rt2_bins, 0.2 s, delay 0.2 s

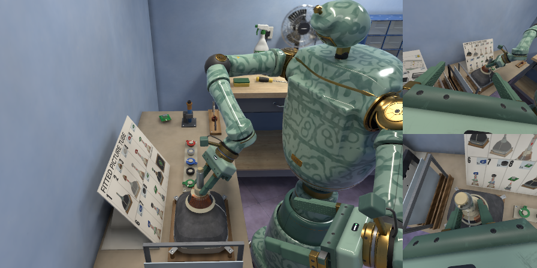R 551 36 986, 62 1 -78, 2 -100 1, 35. L 533 393 1210, 49 -81 -31, -87 -50 -7, 110. Base. Camera 798 645 1620, -32 -77 -56, -92 38 -1

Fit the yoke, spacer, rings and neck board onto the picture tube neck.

0 126 128 134 128 128 128 133 128 128 128 128 128 128 0 128 128 128
